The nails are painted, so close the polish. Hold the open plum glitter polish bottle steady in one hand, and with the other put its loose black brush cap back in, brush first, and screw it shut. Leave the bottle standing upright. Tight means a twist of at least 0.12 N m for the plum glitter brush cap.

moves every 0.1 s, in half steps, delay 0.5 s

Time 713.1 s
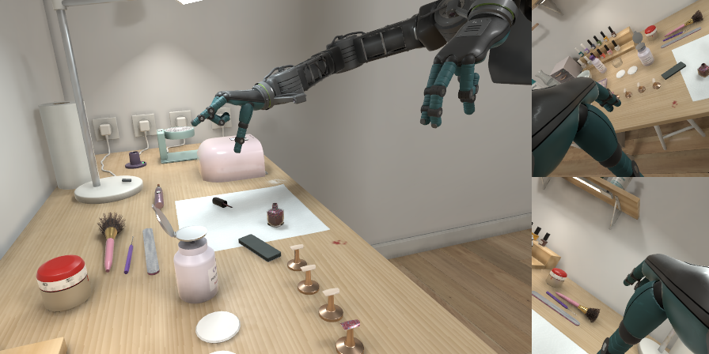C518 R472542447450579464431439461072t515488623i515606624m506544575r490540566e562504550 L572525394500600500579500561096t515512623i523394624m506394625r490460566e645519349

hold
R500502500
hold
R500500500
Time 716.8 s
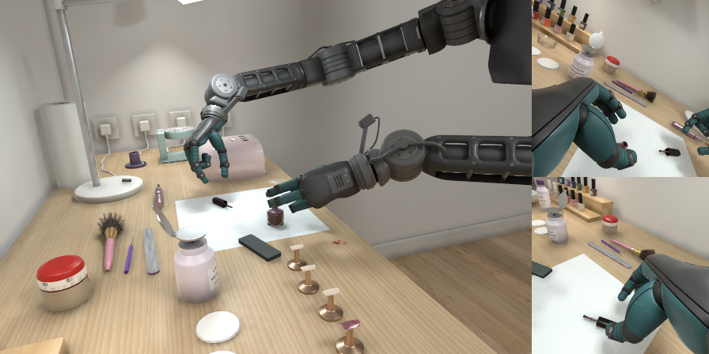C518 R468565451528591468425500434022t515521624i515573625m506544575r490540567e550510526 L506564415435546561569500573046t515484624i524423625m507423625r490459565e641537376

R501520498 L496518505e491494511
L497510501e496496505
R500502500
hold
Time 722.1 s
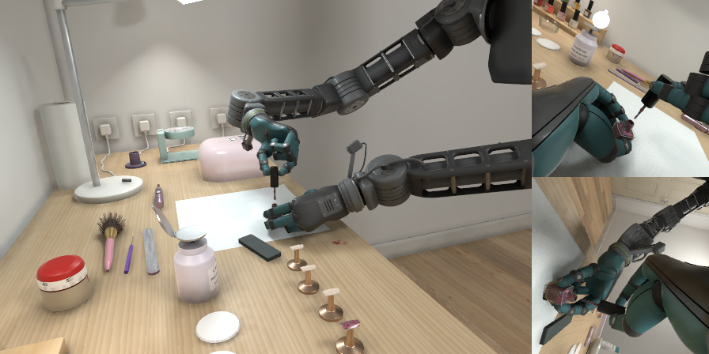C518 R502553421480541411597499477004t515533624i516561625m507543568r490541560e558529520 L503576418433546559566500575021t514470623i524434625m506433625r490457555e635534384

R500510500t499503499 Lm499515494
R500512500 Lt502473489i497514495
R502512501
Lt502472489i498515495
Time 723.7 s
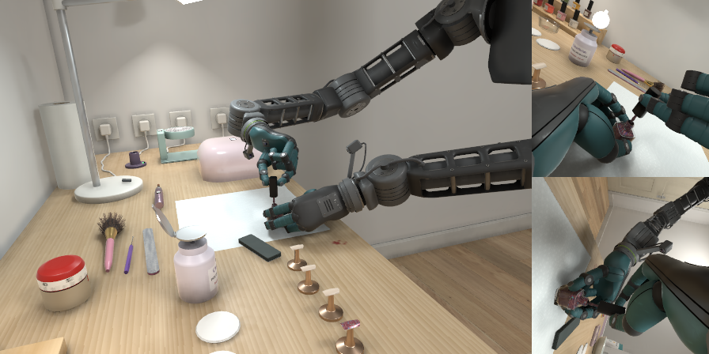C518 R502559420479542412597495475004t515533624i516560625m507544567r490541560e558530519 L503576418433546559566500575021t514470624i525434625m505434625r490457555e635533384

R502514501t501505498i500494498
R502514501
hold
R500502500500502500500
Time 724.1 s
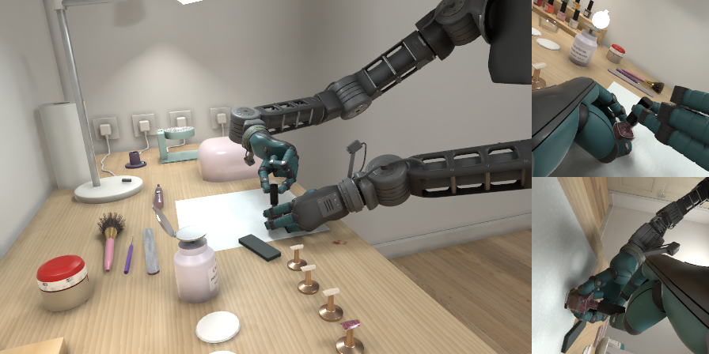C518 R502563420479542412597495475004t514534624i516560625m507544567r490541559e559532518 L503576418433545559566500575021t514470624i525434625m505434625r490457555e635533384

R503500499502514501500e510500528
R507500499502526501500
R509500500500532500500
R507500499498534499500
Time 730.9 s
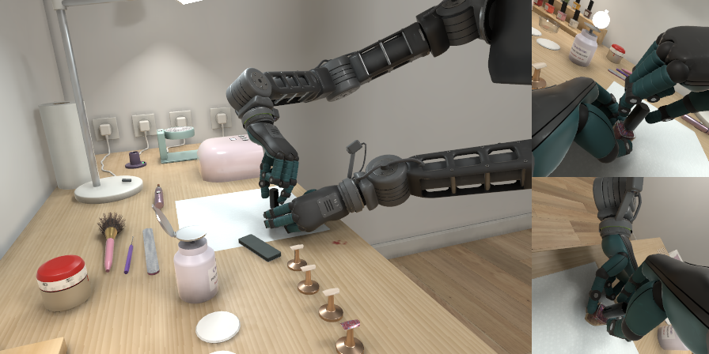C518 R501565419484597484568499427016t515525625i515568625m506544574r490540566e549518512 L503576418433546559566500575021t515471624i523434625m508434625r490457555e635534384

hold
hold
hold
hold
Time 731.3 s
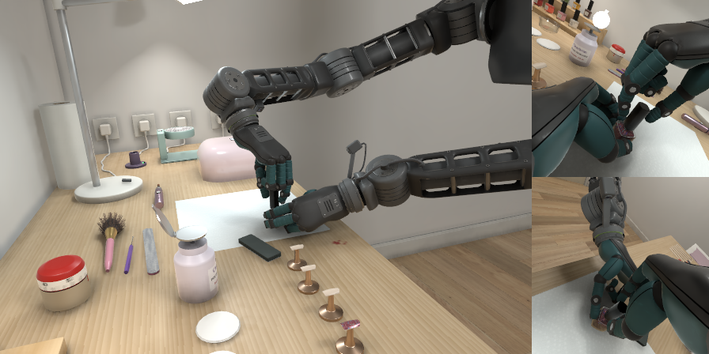C518 R502565418501600500569499428016t515525625i515568625m506544574r490540566e547513494 L503576418433546559566500575021t515471624i523434625m508434625r490457555e635534384

hold
hold
hold
hold
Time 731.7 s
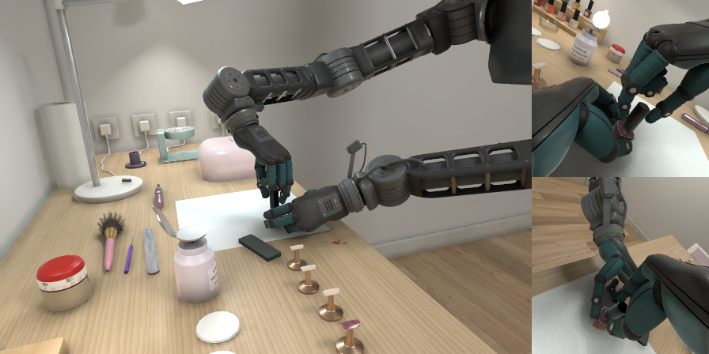C518 R502565418501600500569499428016t515525625i515568625m506544574r490540566e547513493 L503576418433546559566500575021t515471624i523434625m508434625r490457555e635534383

hold
hold
R500502500500506500500t500506500i500490500
R500502500500510500500
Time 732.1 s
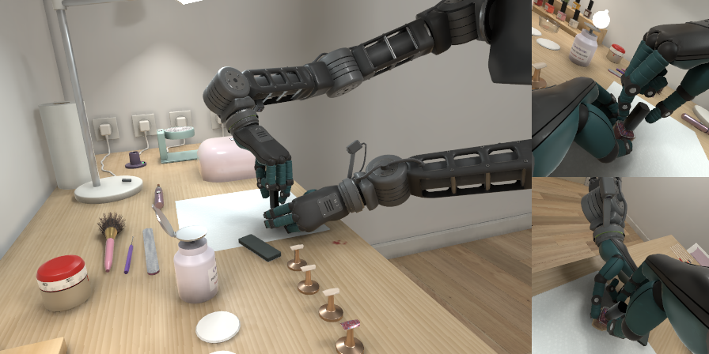C518 R502565419501600500569499428016t515525625i515568625m506544574r490540566e547513493 L503576418433546559566500575021t515471624i523434625m508434625r490457555e635534383

R500502500500508500500t500506500i500494500
Rt500505500
Rt500501499i500497499
R502502501500502500500t501509497i502488496m500500499r500500499
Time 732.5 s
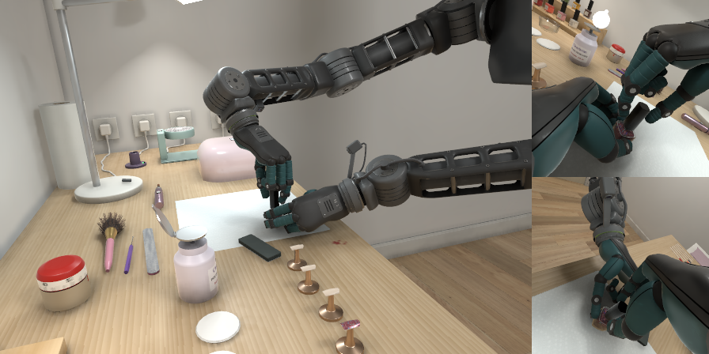C518 R502565419501600500569499428016t515525625i515568626m506544574r490540566e547513493 L503576418433546559566500575021t515471624i523434625m508434625r490457555e635534383

R502502501500512500500t502519493i504478492m500500497r500500497
R500500500500528500500t504529488i506470486e501502538
R499500502500558500500t504533485i506467483m500500497r500500497
R498502504500586500500i506468483m500500497r500500497
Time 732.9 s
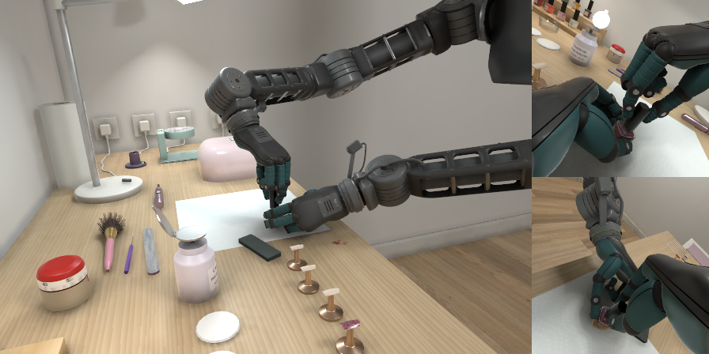C518 R501565418501600500565499424005t515532625i515561626m506544574r490540566e547514495 L503576418433546559566500575021t515471624i523434625m508434625r490457555e635534384

R501502503499598502500t504529487i505471485m500500497
R502500501499596502500t504524490i504475488m500500497r500501497
R502502501497592501500t504520492i503479491m500500497
R502502501498590499500t504518494i502481492m500500497r500501497
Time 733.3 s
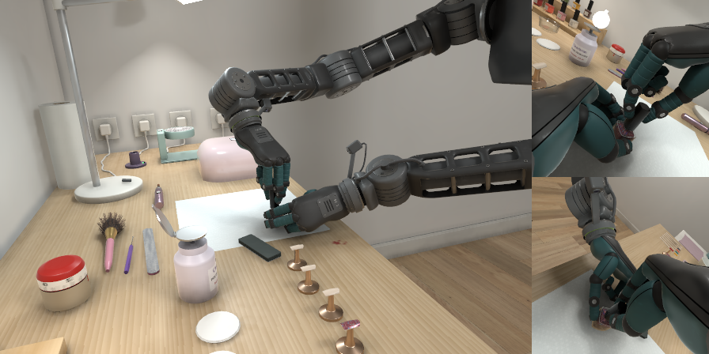C518 R501565418501600500555500416003t515533624i516558625m506544571r490540563e547514498 L503576418433546559566500575021t515471624i523434625m508434625r490457555e635534384

R502502501498588499500t505516495i499483493m500500497
R503500499499588502500t507514495m500500497r500501498
R502500501499592502500t507514496i501485495m500501498
R501500498500598500500i501486495r500501499
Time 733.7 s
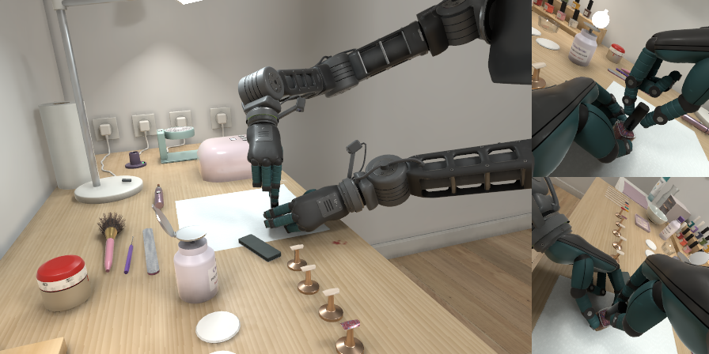C518 R501565419500600501491501400002t514534624i518558625m507544568r490541559e549516516 L503576418433546559566500575021t515471624i523434625m508434625r490457555e635533384

R501500498500602500500t505516495i502484494r500501499
R502500496499604502500t504515495i502485494
R502500496499604502500t503514496i502486495
R501498498500604500500 Li498518493m498516493
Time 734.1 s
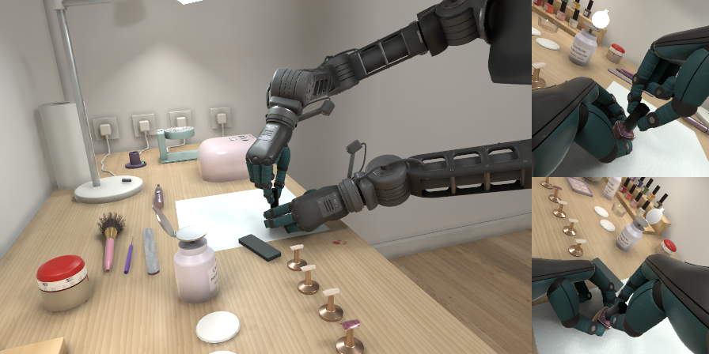C518 R501565419500600500435500424003t514533624i517558625m507544564r490542557e551516522 L503576418433546559566500575021t515471624i523434625m508434625r490457555e635534384

R501498498500604500500t504516495i503485495
R502498496500606500500
R502498496500600500500t504515495
R502500494501582498500t503514496i501486495e494470419 L502502501t503466485i498520493m499517493
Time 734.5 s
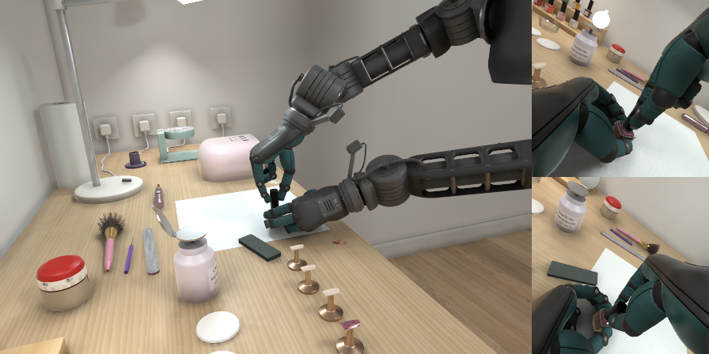C518 R501566419500600500401500485004t516533624i516558626m507545563r490543555e552522513 L503576418433546559566500575021t515470624i523434625m508434625r490457555e635534383

R503502497501564498500t504512496i501488495e470428450
R500500500503556499500t504511497i501489496e465410465
R499500502501548498500e475426467 Lt502466485
R500500500501528498500t504515495i502486495
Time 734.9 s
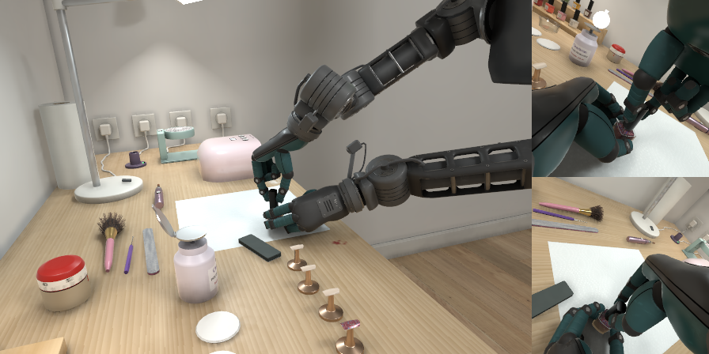C518 R501566419500600499417501555004t515533624i517558626m507545563r490543555e554527494 L502576418433546559566500575021t516470624i523433625m506434625r490457555e635533384

Rt504517494i503484494
R502500501499502497500
Rt504518494i503483493 Lt502467486
Ri503482493
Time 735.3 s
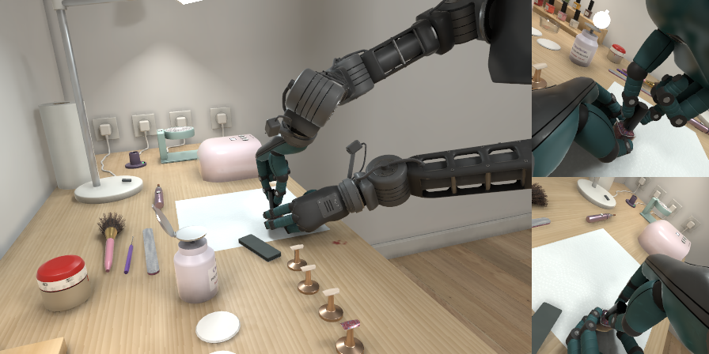C518 R502566419500600500449500586004t516533624i516558626m507545563r490543555e550517482 L502576418433546559566499575021t516470624i524434625m506434625r490457555e635533383

hold
Rt503513496i501487495
Rt500504499i499496499 Lt501468486i498519493m499516493
Rt500499500i499501500
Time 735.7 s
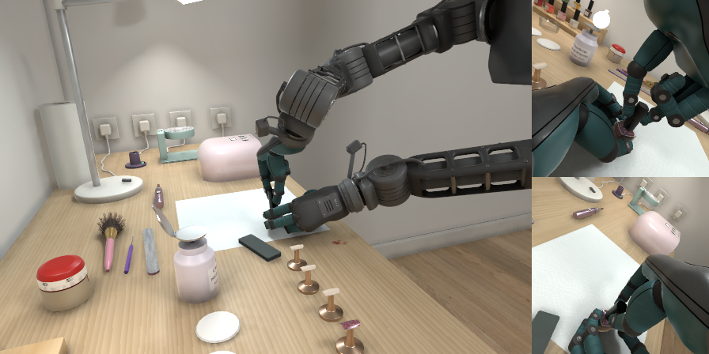C518 R502566419500600500457500590004t516533624i516558626m507545563r490543555e549512479 L502576418433546559566500575021t516470624i524433625m506434625r490457555e635534383

Rt500497500i500503500
Rt501495500i500506500m500500501r500500501
Rt500493500i499509499m500501503r500498505
Rt500496500i499506499m500499506r500497506
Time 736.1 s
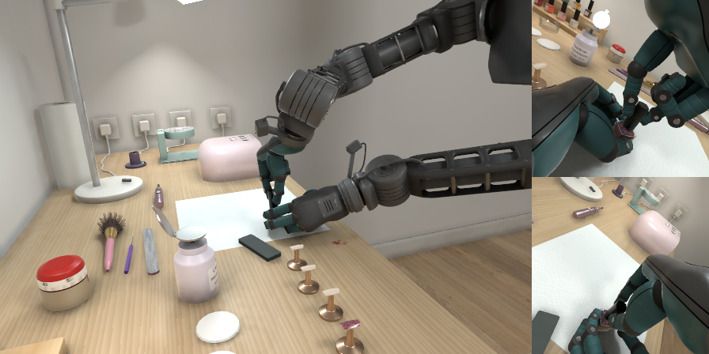C518 R502566419500600500457500590004t516533624i516559626m507545563r490543555e549512479 L502576418433546559566500575021t516470624i524433625m506434625r490457555e635534383

Ri499503500m500497506r500498507
R502500501500496500500m500499506r500499505
R502500501500482500500m500500505r500500504
R500498500500464500500i500499500m500500502
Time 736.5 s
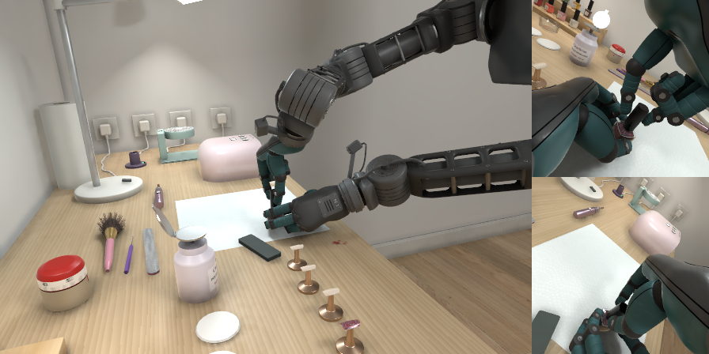C518 R502566419501600500457501590011t516528624i516564626m507545564r490543556e549512479 L503576418433546559566500575021t514470624i525434625m506434625r490457555e635534383

R499498502500432500500m499500502e483488560
R499500502500406500500
R501502503502394501500
R502502501501392498500e491478601
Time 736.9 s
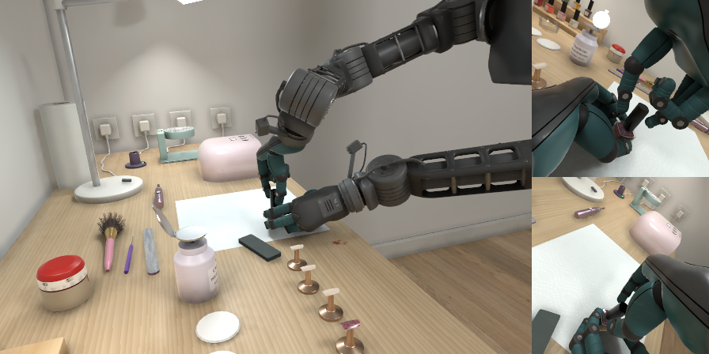C518 R502566418501600500455501589016t515525624i515569626m507543571r490540564e549512479 L503576418433546559566500575021t514470624i525434625m506434625r490457555e635534383

R502500501501392498500
R499500502499392497500
R501502503498392499500
R500500500498394499500e508474573
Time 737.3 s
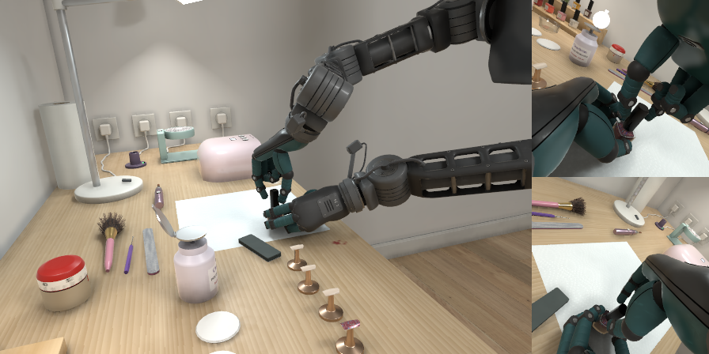C518 R501565419500600500416500555015t515525624i515568626m506543574r490540566e546510491 L503576418433546559566500575021t514470624i525434625m506434625r490457555e635533383

R500498500498404499500
R498498499498414499500e502472531
R498500499499420497500
R497500501500424500500
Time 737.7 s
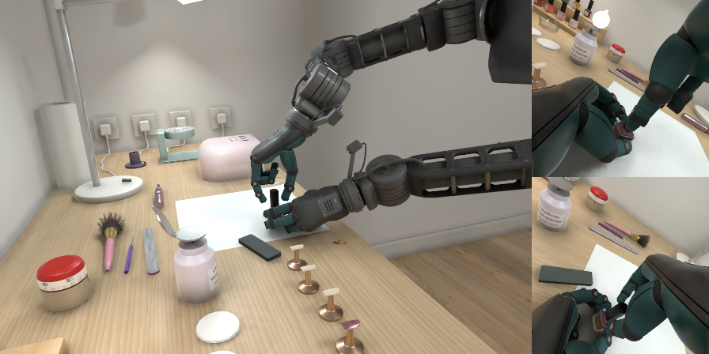C518 R501566419501600501402501481015t515525624i515568626m506543574r490540566e545506510 L503576418433546559566499575021t514470624i525434625m506434625r490457555e635533384

R498500499498426499500
R500500500500426500500 Lt504468486i496519493
R500500500500424500500
R501498498500422500500
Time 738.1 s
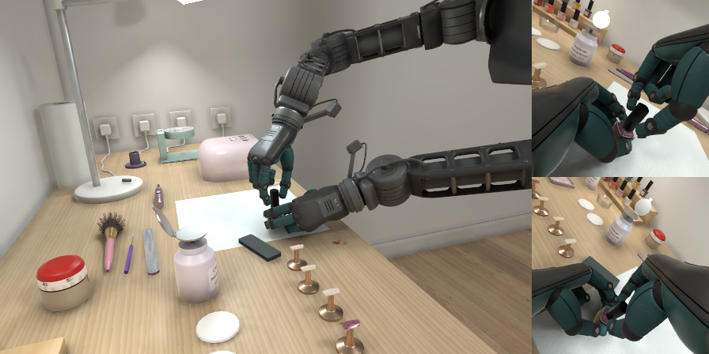C518 R502565419500600500434500425015t515525624i515568626m506543574r490540566e546502522 L503576418433546559566500575021t514470624i525434625m506434625r490457555e635534383

R501500498501414498500
R501500498501404498500 Lt504466485i498520493m499517493
R503500499498418499500
R503498499497456501500
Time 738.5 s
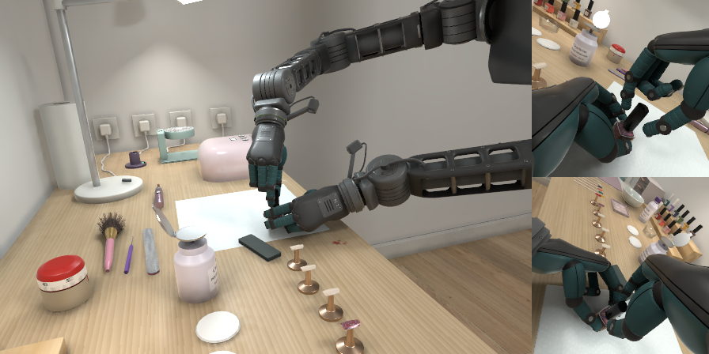C518 R501565419500600500481500402015t515525624i515568626m506543574r490540566e546501521 L503576418433546559566500575021t514470624i524434625m506434625r490457555e635534383

hold
hold
Lt504467486
hold
